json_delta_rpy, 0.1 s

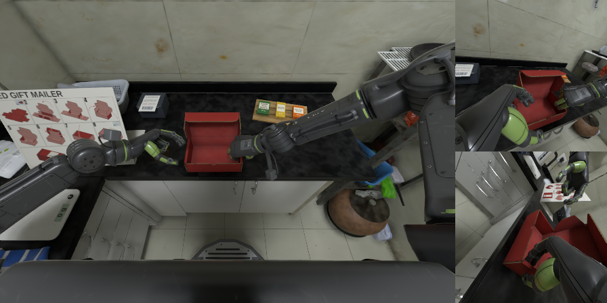R 458 -47 853, 33 -3 -94, 9 100 0, 21, tips 14 27 125, 23 62 125, 6 62 125, -10 41 58, -22 41 53. L 405 161 965, -6 -76 -64, -100 8 0, 57, tips 15 -11 124, 24 -83 125, 6 -83 125, -10 -40 66, -21 -39 60. Base. Head 0 55. Camera 95 1 1412, 57 0 -82, 0 -100 0

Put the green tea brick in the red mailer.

{"right": {"position": {"x": 0.3, "y": -0.6, "z": 10.7}, "grip": 0.27, "index": {"index_x": 0.5, "index_y": 1.0, "index_z": 0.1}, "middle": {"middle_x": 0.0, "middle_y": 1.0, "middle_z": 0.1}, "little": {"little_x": 0.4, "little_y": -1.0, "little_z": 1.2}}, "left": {"grip": 0.60}}
